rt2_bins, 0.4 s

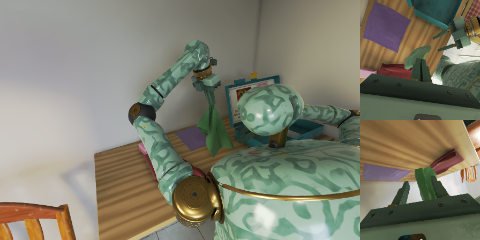R 479 -56 142, 33 69 -64, -90 44 0, 56. L 517 64 313, 16 -30 -94, -90 -44 -1, 2. Base. Camera -150 305 544, 91 -14 -40, -18 -98 -8

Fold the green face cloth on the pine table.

0 135 150 112 128 128 128 126 128 128 128 128 128 128 255 128 128 128
